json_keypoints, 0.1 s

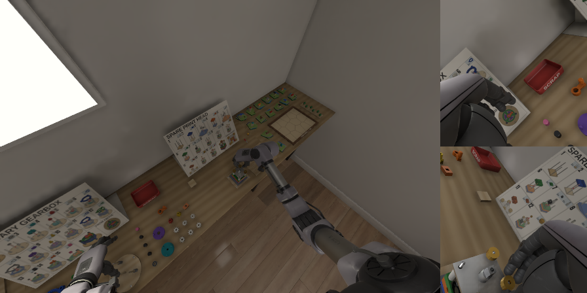R 500 -310 108, 0 -1 -100, 69 72 -1, 17, tips 14 30 125, 22 63 126, 5 61 125, -12 42 57, -28 39 52. L 369 319 220, 0 0 -100, -100 0 0, 96, tips 15 12 123, 26 -105 124, 5 -106 125, -16 -106 122, -40 -102 103. Base. Head -28 58. Camera 221 -32 910, 47 -25 -85, -47 -88 0
{"right": {"points": [500.2, -308.0, 227.5, 487.6, -322.9, 107.7, 513.1, -296.4, 107.4], "thumb": [14.5, 30.3, 124.6], "index": [21.9, 62.9, 125.8], "middle": [5.0, 61.2, 125.4], "ring": [-11.6, 41.5, 56.6], "little": [-27.5, 39.1, 51.8]}, "left": {"points": [369.0, 319.3, 339.7, 311.0, 319.2, 219.7, 427.0, 319.2, 219.7], "thumb": [15.0, 12.0, 123.1], "index": [25.9, -105.4, 124.4], "middle": [5.0, -106.2, 125.3], "ring": [-16.1, -106.3, 121.7], "little": [-39.7, -102.0, 103.2]}, "base": [0.0, 0.0, 0.000], "head": [-0.488, 1.012]}

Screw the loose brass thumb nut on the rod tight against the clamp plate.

{"right": {"points": [501.1, -309.8, 228.5, 495.6, -330.6, 108.5, 507.0, -289.1, 108.5], "thumb": [14.5, 28.3, 124.6], "index": [21.7, 65.8, 125.0], "middle": [5.0, 64.4, 125.3], "ring": [-11.6, 40.5, 61.6], "little": [-27.5, 38.1, 56.8]}, "left": {"points": [369.3, 319.5, 339.9, 311.3, 319.5, 219.9, 427.3, 319.5, 219.9]}, "base": [-0.2, -0.2, 0.000]}
